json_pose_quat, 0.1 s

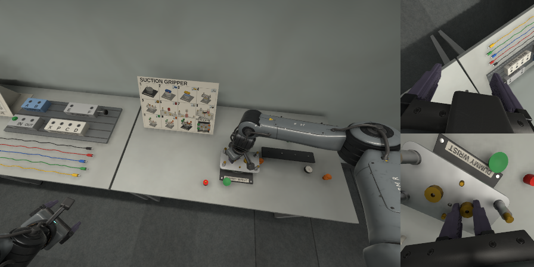R 456 -234 106, 0 0 -100, -35 94 0, 24. L 348 423 243, 41 24 -88, 73 49 47, 94. Base. Camera 224 -15 849, 47 -11 -87, -22 -98 0
{"right": {"position": [0.456, -0.234, 0.106], "rotation": [0.001, -0.176, 0.984, -0.001], "gripper": 0.024}, "left": {"position": [0.348, 0.423, 0.243], "rotation": [0.127, 0.461, 0.853, 0.207], "gripper": 0.094}, "base": [0.000, 0.000, 0.000]}

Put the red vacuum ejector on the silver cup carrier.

{"right": {"rotation": [0.000, -0.112, 0.994, -0.001], "gripper": 0.000}}
